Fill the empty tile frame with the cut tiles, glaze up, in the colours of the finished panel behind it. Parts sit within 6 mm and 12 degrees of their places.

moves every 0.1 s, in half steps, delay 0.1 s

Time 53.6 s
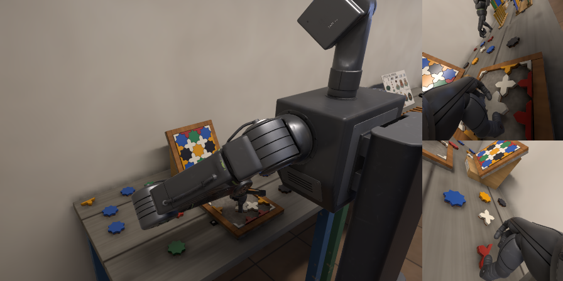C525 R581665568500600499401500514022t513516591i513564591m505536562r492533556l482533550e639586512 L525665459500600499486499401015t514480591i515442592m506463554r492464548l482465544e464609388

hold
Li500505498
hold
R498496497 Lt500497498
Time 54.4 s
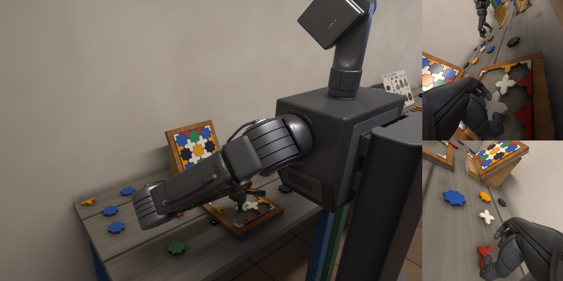C525 R581665567500600500401500514022t513516591i513564591m505536562r492533556l482533550e639586512 L524665459500600499486499401015t514481591i514442592m505463556r492465550l482466545e464609388

hold
hold
R498514497502504499500t500503499i500497500 L496510498502500499500
R495532494502508499500r500500499 L493522498
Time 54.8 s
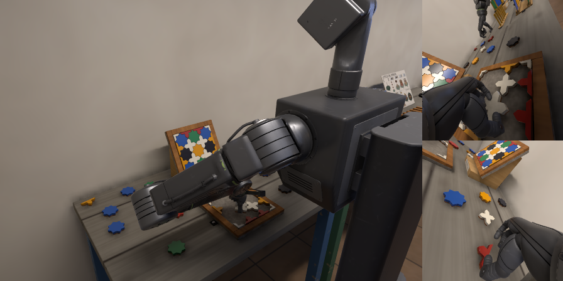C525 R581666567500600500401500514022t513516591i513564591m505536562r492533556l482533550e639586512 L524665459500600499486499401015t514481591i515442592m505463556r492465550l482466545e464609388

R495542494t500502500i500498501r500501500 L493528498
R496540495t500501500i500499500 L496526498502500499500i500505498
R499530498t501503500i501496499m500500499r500500499l501500499 L499520498t500497498
R499522496t500499500i500499500m500501500r500499500l501499500 L500514497
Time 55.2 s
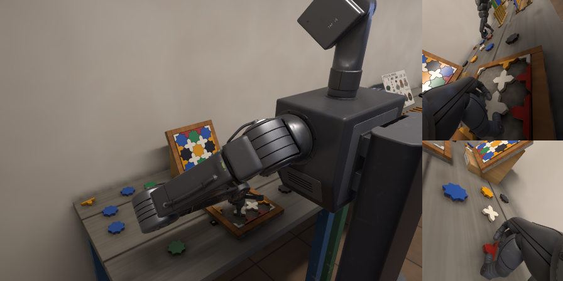C525 R580672567500600500401500517017t513518590i514561591m505536562r492534556l482533550e637589512 L523670459500600500486500401015t514481591i514442592m505463556r492465550l482466545e464610386

Rt500499500 L500508497i501504499
Rt500499500m500500501r500500501
hold
hold
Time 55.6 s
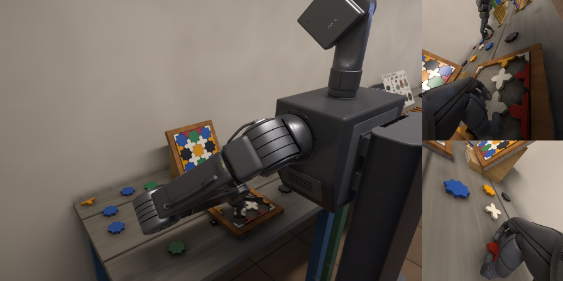C525 R580675567500600500401500517017t514518590i514560592m505537562r492533556l483532550e636591511 L523671459500600500486501401015t514480591i514442592m505463556r492465550l482466545e465611386

Rt500502500i500497500 Lt500499499i500504499
Rt501505500i501495500 Lt500499500i500501500
Ri501495500 Lt500501500i500499500
Ri501495500 Lt500502500
